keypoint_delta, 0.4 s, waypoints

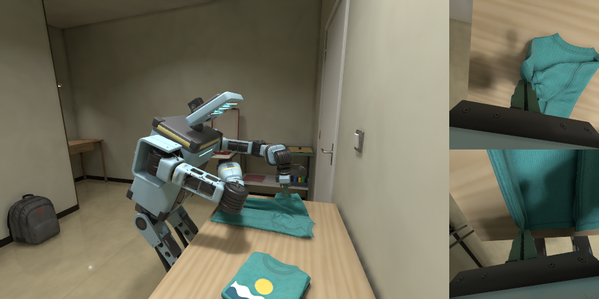R -2 504 1113, 0 96 27, -32 25 -92, 3. L 307 451 1007, 15 99 9, -29 13 -95, 3. Base. Camera 1346, 0 20 98, 100 2 0

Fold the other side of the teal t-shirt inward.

R492506473503493514506494523 L482507459511497514508497505
